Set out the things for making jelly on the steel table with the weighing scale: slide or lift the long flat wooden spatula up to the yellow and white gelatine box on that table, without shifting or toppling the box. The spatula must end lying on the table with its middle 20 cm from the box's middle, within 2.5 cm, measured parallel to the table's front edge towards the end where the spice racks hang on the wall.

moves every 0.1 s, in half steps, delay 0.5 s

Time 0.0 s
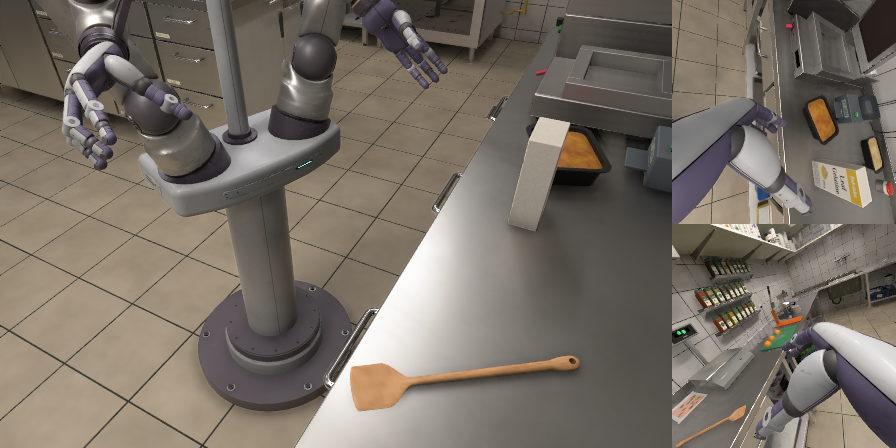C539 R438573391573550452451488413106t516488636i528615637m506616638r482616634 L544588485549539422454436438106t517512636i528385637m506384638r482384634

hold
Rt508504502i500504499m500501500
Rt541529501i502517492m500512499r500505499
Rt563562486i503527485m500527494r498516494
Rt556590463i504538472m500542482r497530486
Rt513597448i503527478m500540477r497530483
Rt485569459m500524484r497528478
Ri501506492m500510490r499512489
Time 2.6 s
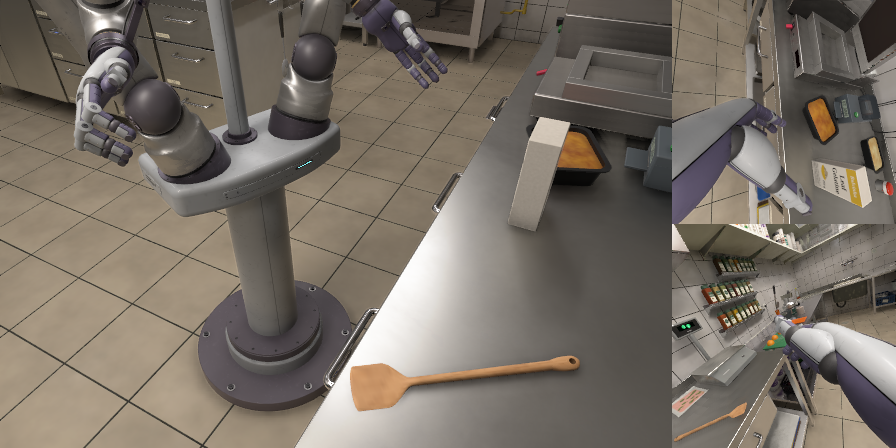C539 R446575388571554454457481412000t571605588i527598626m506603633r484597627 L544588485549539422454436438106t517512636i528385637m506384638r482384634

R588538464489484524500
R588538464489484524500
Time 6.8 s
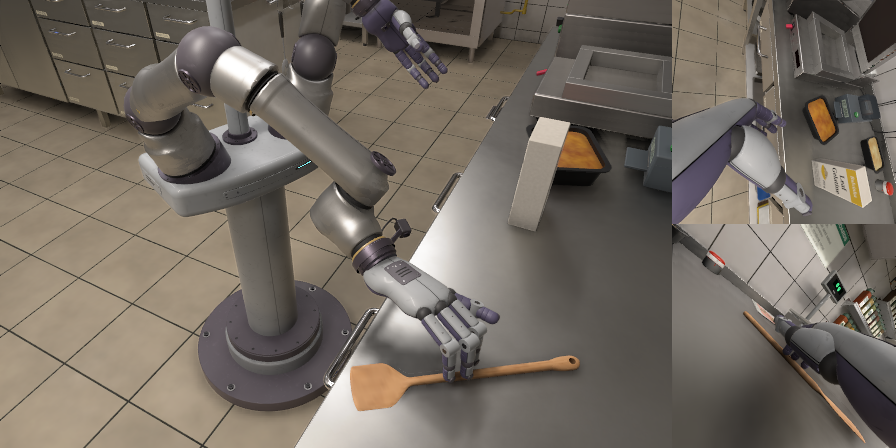C539 R534640352527585455553448433000t571605588i527598626m505605633r484597627 L544588485549539422454436438106t517512636i528385637m506384638r482384634

R503502506
R508502515
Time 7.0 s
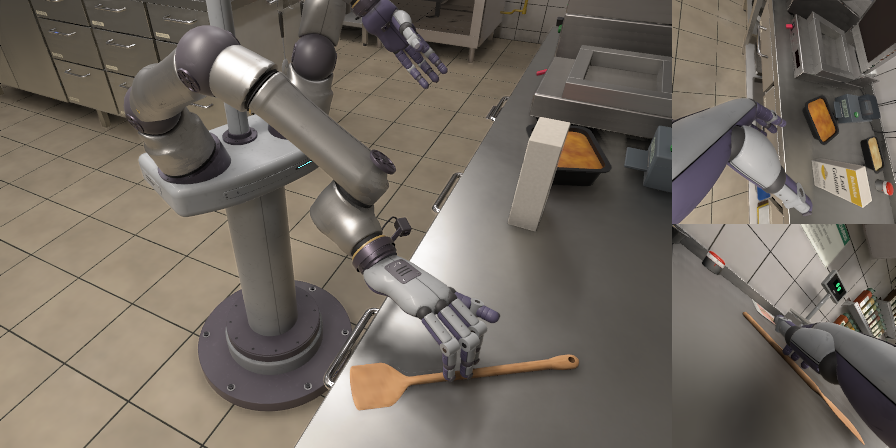C539 R534640352527586456553448433000t571605588i527598626m505604633r484597627 L544588485549539422454436438106t517512636i528385637m506384638r482384634

R516502526
R523502539
R529502553
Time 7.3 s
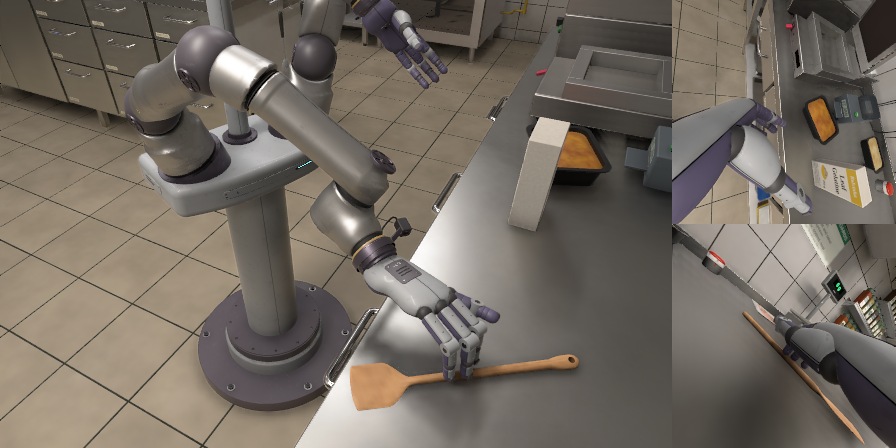C539 R534640352527586456553449433000t571605588i527598626m506604633r484597627 L544588485549539422454436438106t517512636i528385637m506384638r482384634

R537502566
R542502571
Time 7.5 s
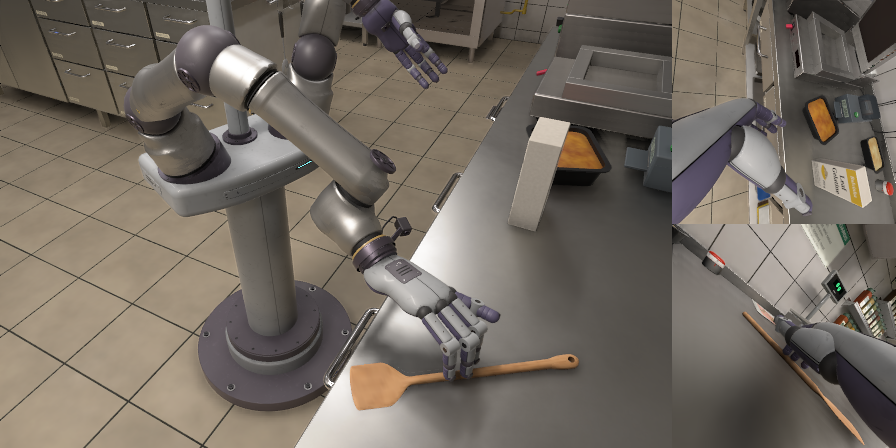C539 R534640353527586456553448433000t571605588i527598626m505603633r484597627 L544588485549539422454436438106t517512636i528385637m505384638r482384634

R544502575502500500500
R544502575
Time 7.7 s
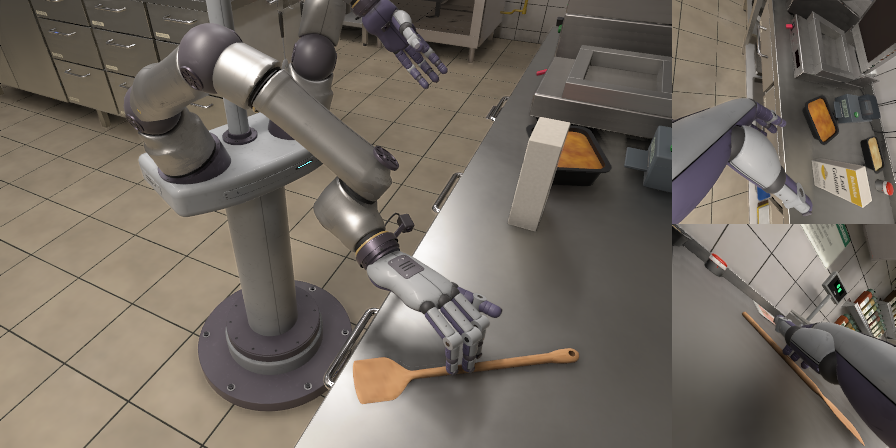C539 R535640355527586456553448433000t571605588i527598626m505602633r484597627 L544588485549539422454436438106t517512636i528385637m505384638r482384634

R545502577
R539502569
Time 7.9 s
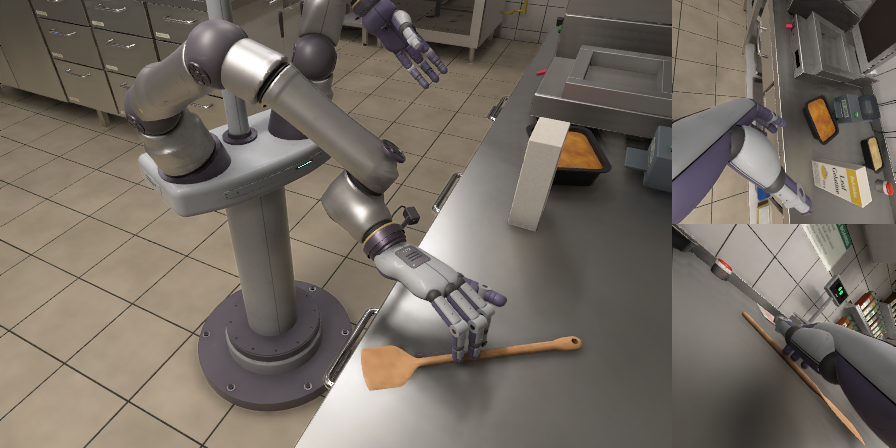C539 R539640362527585455553448433000t571605588i527598626m506602633r484597627 L544588485549539422454436438106t517512636i528385637m505384638r482384634

R534500558
R526502545m500498500
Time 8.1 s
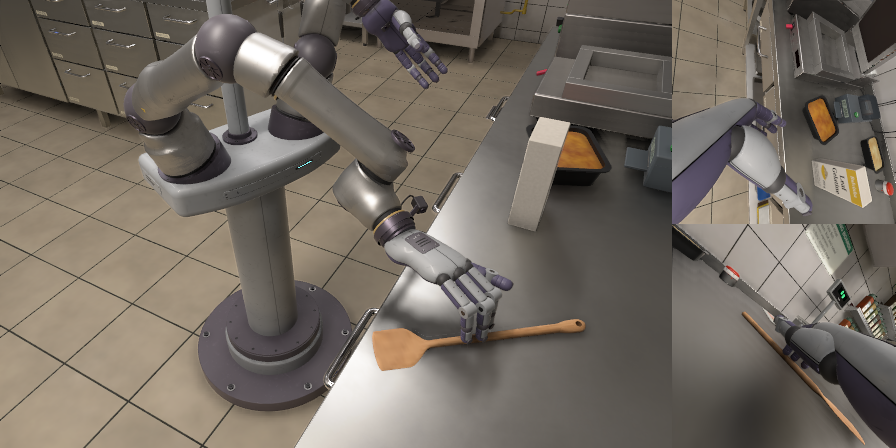C539 R544640370527586456553448433000t571605588i527598626m505602633r484597627 L544588485549539422454436438106t517512636i528385637m505384638r482384634

R518502532
R513502520
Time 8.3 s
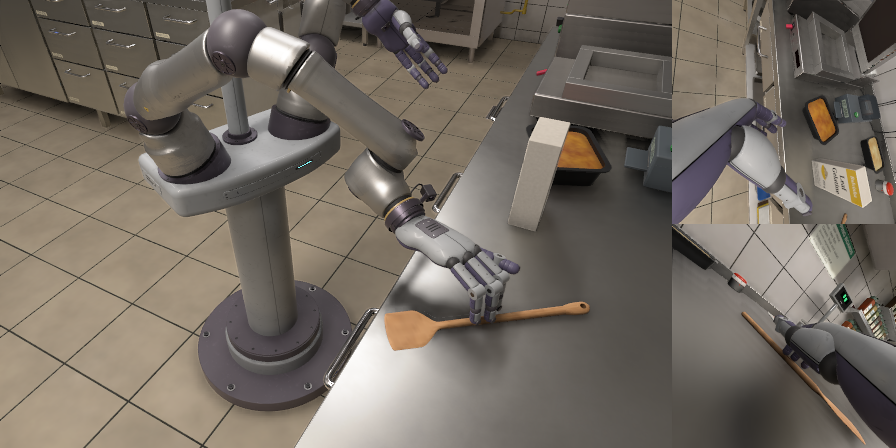C539 R549640378527586456553449432000t571605588i527598626m505603633r484597627 L544588485549539422454436438106t517512636i528385637m506384638r482384634

hold
hold
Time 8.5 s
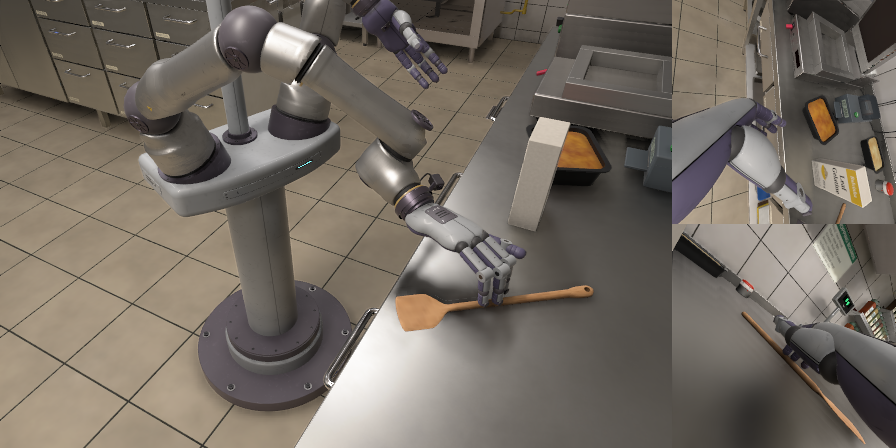C539 R552640384527586456553449432000t571605588i527598626m506603633r484597627 L544588485549539422454436438106t517512636i528385637m506384638r482384634

hold
R498486500
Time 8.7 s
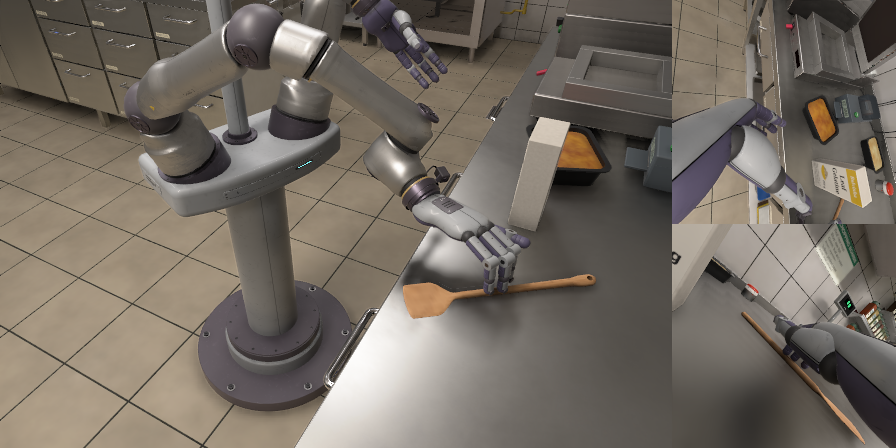C539 R556640390527586456553449432000t571605588i527598626m505603633r484597627 L544588485549539422454436438106t517512636i528385637m505384638r482384634

R496468501
R491448505502500502500m500499500
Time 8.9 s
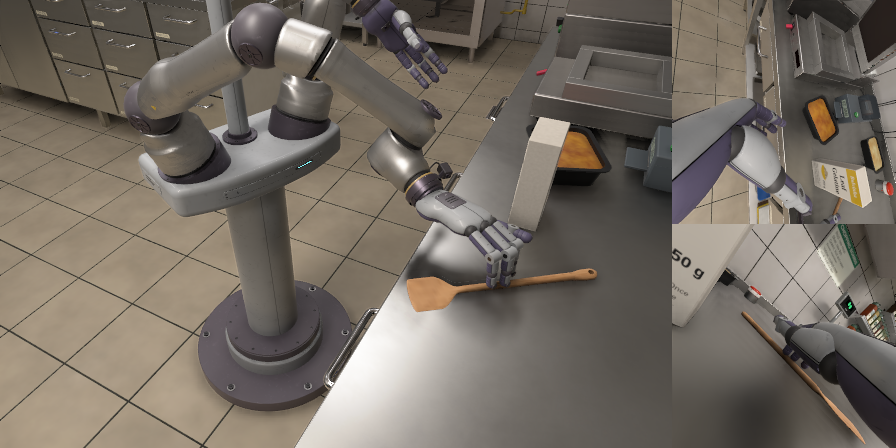C539 R556640391527586456553449432000t571605588i527598626m505603633r484597627 L544588485549539422454436438106t517512636i528385637m506384638r482384634

R483438512m500501500
R473430522502500502500
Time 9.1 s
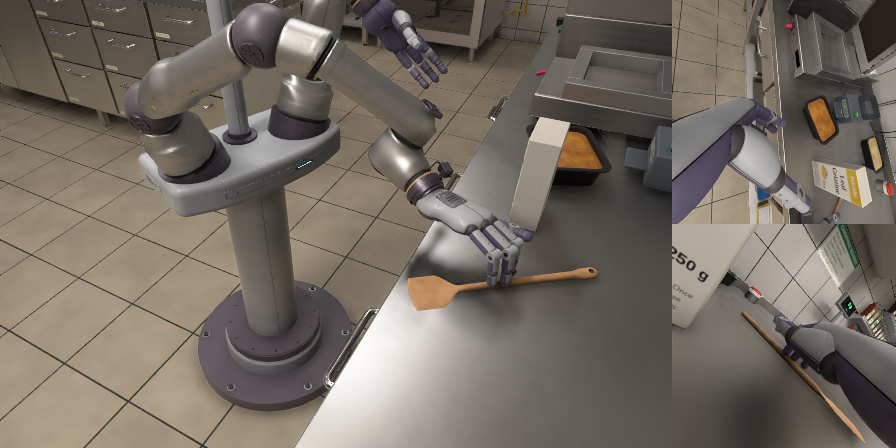C539 R557640392527586456553449432000t571605588i527598626m506603633r484597627 L544588485549539422454436438106t517512636i528385637m505384638r482384634

R462432529504500501500
R452436535m500501500
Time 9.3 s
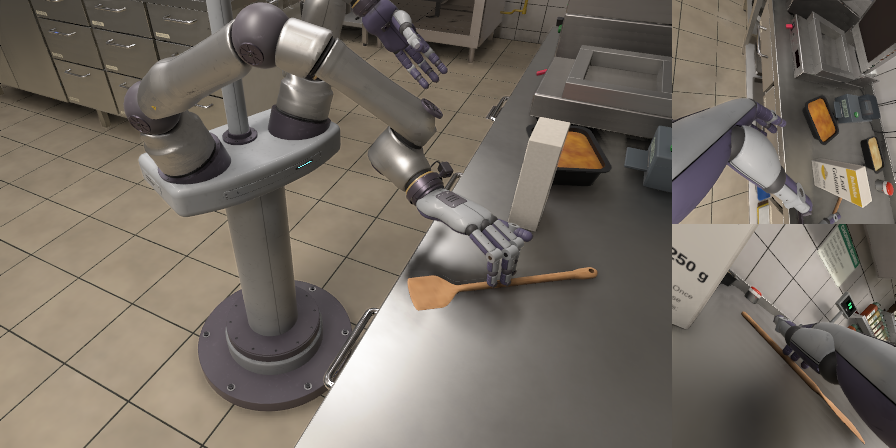C539 R556639392527586456553449432000t571605588i527598626m505602633r484597627 L544588485549539422454436438106t517512636i528385637m506384638r482384634

R449446539502500502500
R449456539503500504500
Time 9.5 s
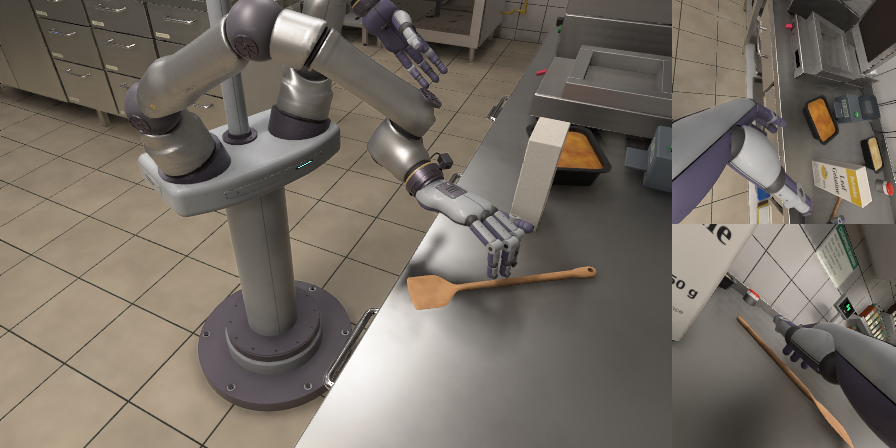C539 R556634392526586457553450432000t571605588i527598626m505601633r484597627 L544588485549539422454436438106t517512636i528385637m506384638r482384634

R449460539
R458472532502500502500
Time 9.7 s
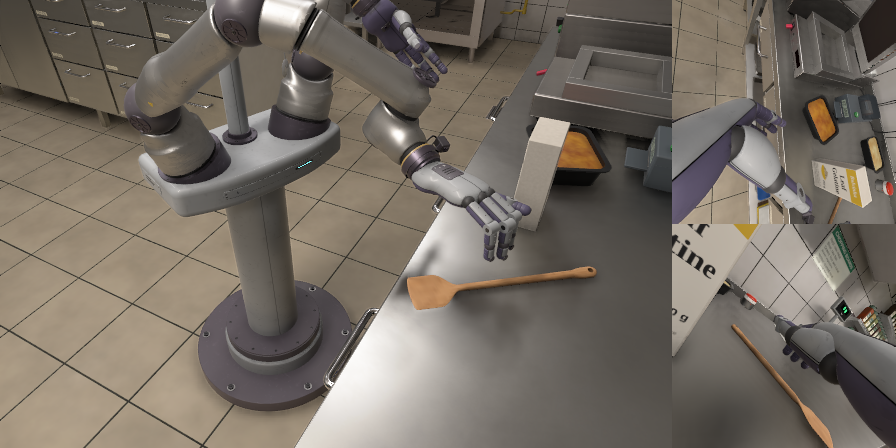C539 R552625396526587457553451431000t571605588i527598626m506602633r484597627 L544588485549539422454436439106t517512636i528385637m506384638r482384634

R469480524
R483490512
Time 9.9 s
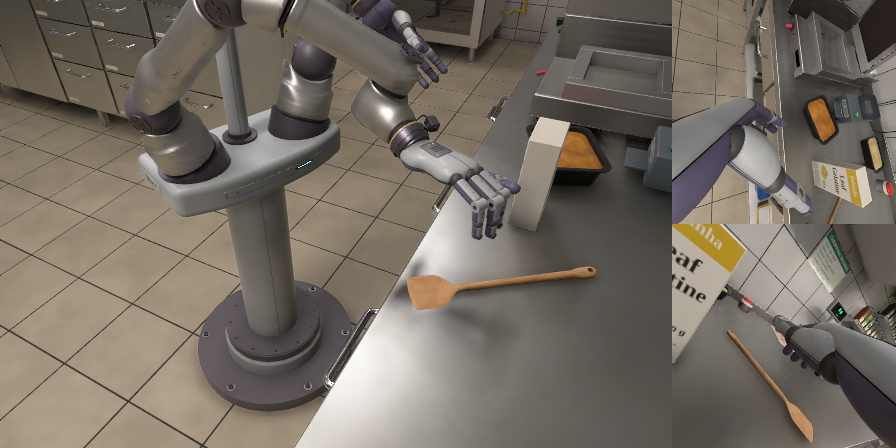C539 R548620399526587458553451431000t571605588i527598626m506602633r484597627 L544588485549539422454436439106t517512636i528385637m505384638r482384634

hold
hold
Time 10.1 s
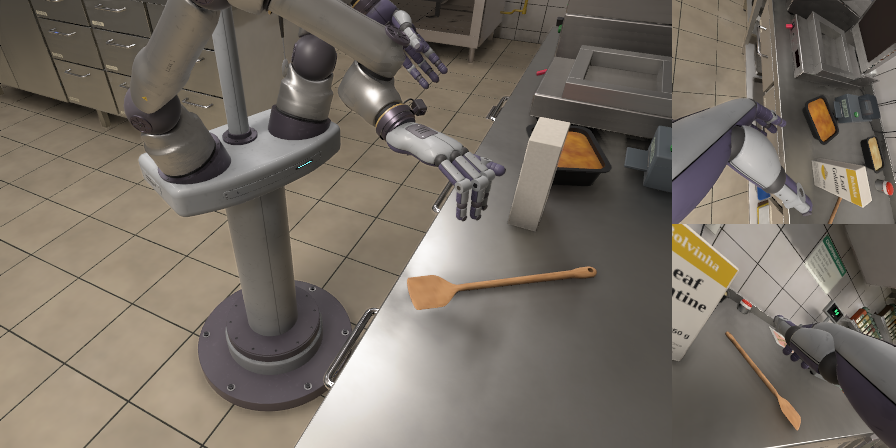C539 R541614404525588459554452431000t571605588i527598626m506602633r484597627 L544588485549539422454436439106t517512636i528385637m506384638r482384634

hold
hold
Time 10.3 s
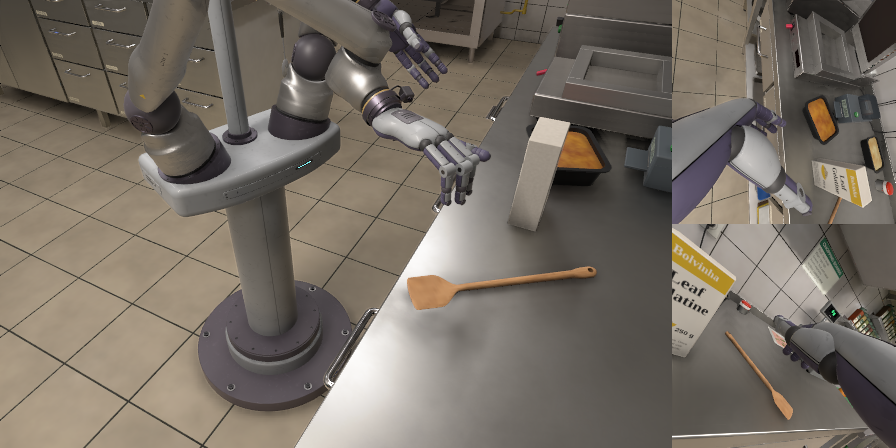C539 R537611407525588459554453431000t571605588i527598626m505602633r484597627 L544588485549539422454436439106t517512636i528385637m505384638r482384634

hold
hold
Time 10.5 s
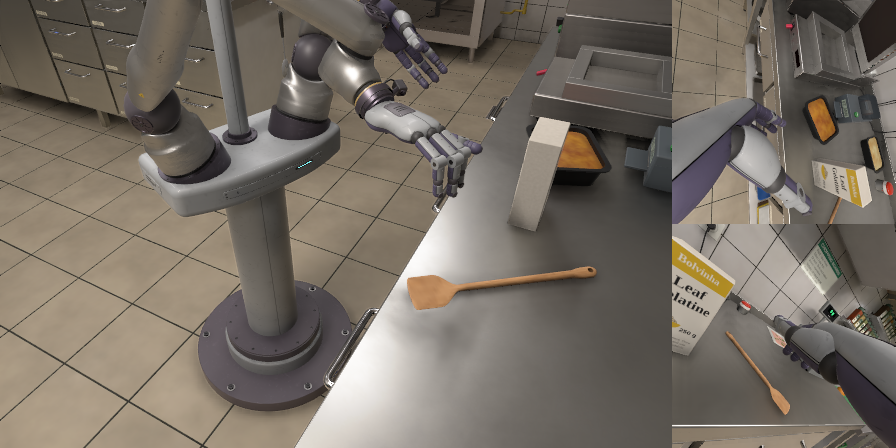C539 R535610409525588460554453430000t571605588i527598626m506602633r484597627 L544588485549539422454436438106t517512636i528385637m506384638r482384634

hold
hold
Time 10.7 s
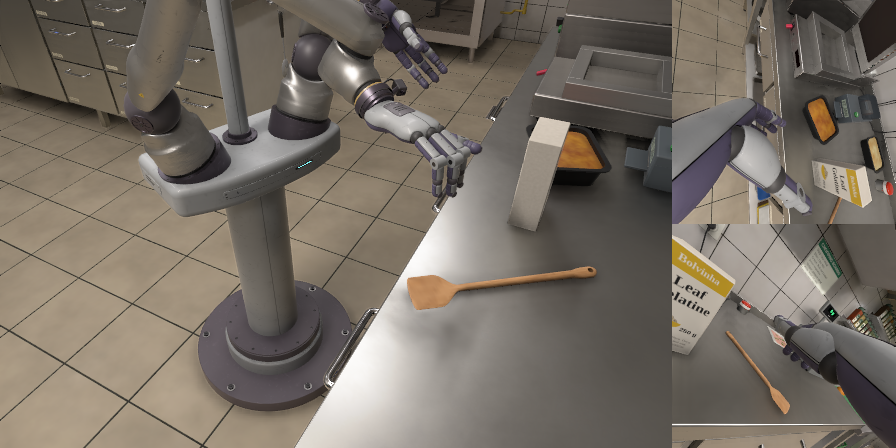C539 R535610409524588460554453430000t571605588i527598626m505602633r484597627 L544588485549539422454436438106t517512636i528385637m506384638r482384634

hold
hold
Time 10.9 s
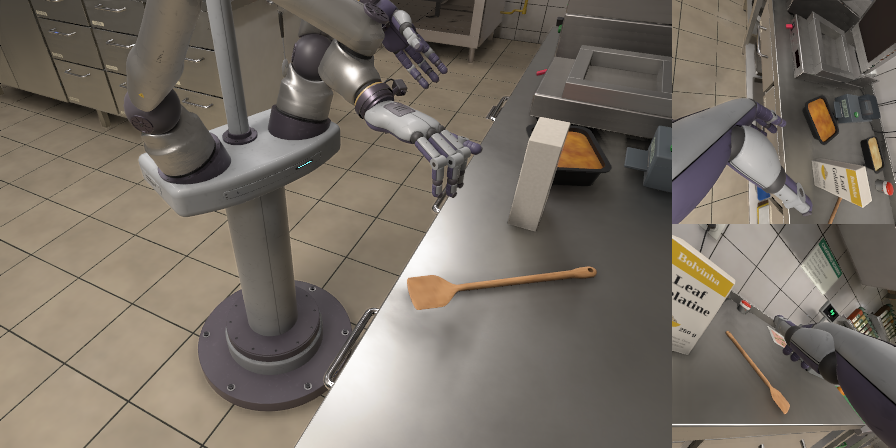C539 R535610409524588460554453430000t571605588i527598626m505602633r484597627 L544588485549539422454436438106t517512636i528385637m506384638r482384634

hold
hold
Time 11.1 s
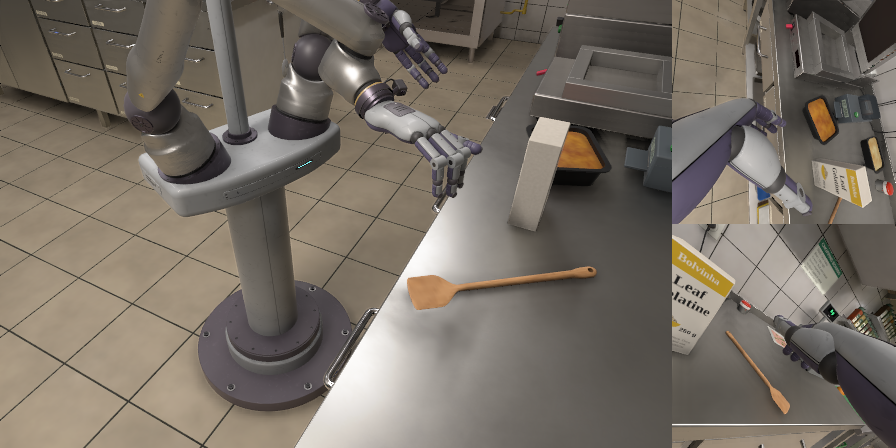C539 R535610409524588460554453430000t571605588i527598626m506602633r484597627 L544588485549539422454436438106t517512636i528385637m505384638r482384634

hold
hold
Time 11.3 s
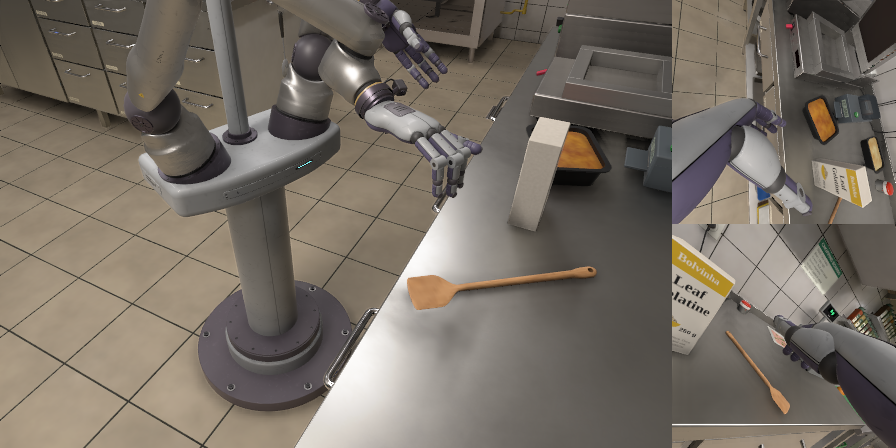C539 R535610408524588460554453430000t571605588i527598626m506602633r484597627 L544588485549539422454436438106t517512636i528385637m505384638r482384634

done
